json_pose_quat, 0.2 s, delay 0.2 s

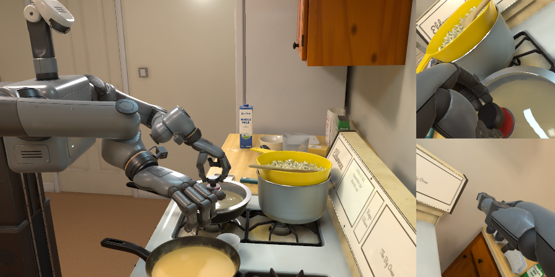R 504 -468 1165, 32 -26 -91, 71 -58 41, 0, tips 66 95 79, 27 81 104, 6 85 110, -16 79 105. L 525 44 1055, 1 0 -100, -100 -7 -1, 38, tips 17 -19 124, 26 -73 125, 6 -74 124, -13 -40 67. Base. Camera 568 -1065 1507, -5 96 -28, 100 4 -3
{"right": {"position": [0.504, -0.468, 1.165], "rotation": [0.190, 0.884, 0.418, 0.088], "gripper": 0.000, "thumb": [0.066, 0.095, 0.079], "index": [0.027, 0.081, 0.104], "middle": [0.006, 0.085, 0.110], "ring": [-0.016, 0.079, 0.105]}, "left": {"position": [0.525, 0.044, 1.055], "rotation": [0.003, -0.730, 0.683, -0.001], "gripper": 0.038, "thumb": [0.017, -0.019, 0.124], "index": [0.026, -0.073, 0.125], "middle": [0.006, -0.074, 0.124], "ring": [-0.013, -0.040, 0.067]}, "base": [0.000, 0.000, 0.000]}

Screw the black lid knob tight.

{"right": {"position": [0.504, -0.468, 1.164]}, "left": {"position": [0.526, 0.044, 1.055], "rotation": [0.003, -0.638, 0.770, -0.001], "gripper": 0.021, "thumb": [0.017, -0.027, 0.123], "index": [0.026, -0.070, 0.125], "middle": [0.006, -0.071, 0.124], "ring": [-0.013, -0.041, 0.066]}}
